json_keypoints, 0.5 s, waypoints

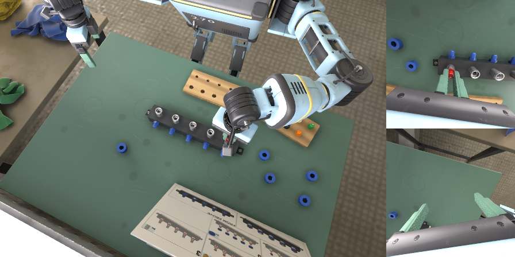R 420 -335 991, 0 0 -100, -93 -37 0, 110. L 557 175 932, 1 0 -100, -23 -97 0, 13. Base. Camera 819 156 1628, -34 -13 -93, -32 95 -1
{"right": {"points": [420.1, -335.0, 1111.4, 480.7, -310.9, 991.5, 359.7, -358.4, 991.2]}, "left": {"points": [555.9, 175.1, 1051.8, 553.0, 159.2, 931.8, 560.5, 191.0, 931.8]}, "base": [0.0, 0.0, 0.000]}

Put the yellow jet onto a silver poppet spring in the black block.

{"right": {"points": [420.3, -335.0, 1111.5, 481.0, -310.9, 991.6, 360.0, -358.4, 991.3]}, "left": {"points": [556.6, 174.5, 1055.1, 551.7, 151.9, 935.0, 562.8, 198.3, 935.3]}, "base": [-0.1, 0.0, 0.000]}
